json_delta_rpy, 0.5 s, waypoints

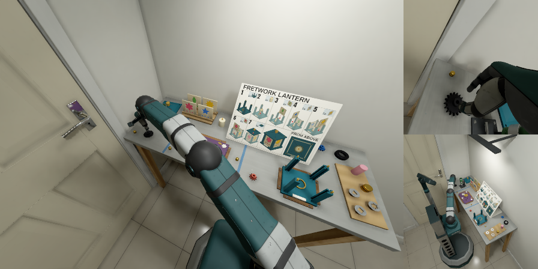R 369 715 64, 0 0 -100, 41 91 0, 16, tips 16 25 124, 15 68 126, 7 43 74. Base. Head 25 49. Camera 11 206 622, 59 28 -75, 42 -91 0

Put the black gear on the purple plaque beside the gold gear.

{"arm": {"position": {"x": 0.5, "y": -0.6, "z": -25.6}, "rotation": {"roll": 0.0, "pitch": -0.1, "yaw": -0.1}, "grip": 0.12, "thumb": {"thumb_x": 0.0, "thumb_y": 3.5, "thumb_z": -1.0}, "index": {"index_x": 0.2, "index_y": -5.1, "index_z": -1.1}, "middle": {"middle_x": 0.0, "middle_y": 0.1, "middle_z": -0.1}}, "base": {"forward": 0.1, "left": 0.0, "turn_left": 0.0}}
